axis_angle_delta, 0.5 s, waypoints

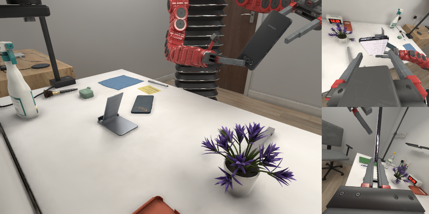R 737 19 193, 82 57 9, 52 -80 29, 8. L 747 101 290, 21 -84 -49, -84 -42 36, 80. Camera 1388 -229 359, -89 -3 -45, -2 100 -2

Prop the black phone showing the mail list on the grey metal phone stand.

right position: 0.0 0.0 0.1; rotation: 0.67 -0.17 -0.73 0.2; gripper: 0.0
left position: -0.2 0.5 0.3; rotation: -0.01 0.30 -0.96 0.4
